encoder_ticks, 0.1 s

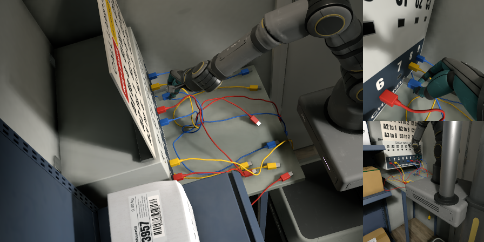R joints 15 22 0 110 -71 30 143, 537 -202 993, 50 1 -87, 2 -100 0, 4, tips 13 27 105, 13 50 106, 6 38 53. Torso joints 579. Base. Camera 509 484 1883, 2 -55 -84, -96 23 -17
2218,2296,2048,3296,1236,2384,3680,4,13,27,105,13,50,106,6,38,53,579,0,0,2048

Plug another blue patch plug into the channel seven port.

2216,2300,2047,3292,1230,2384,3687,0,14,43,100,15,34,100,6,38,53,579,0,0,2048
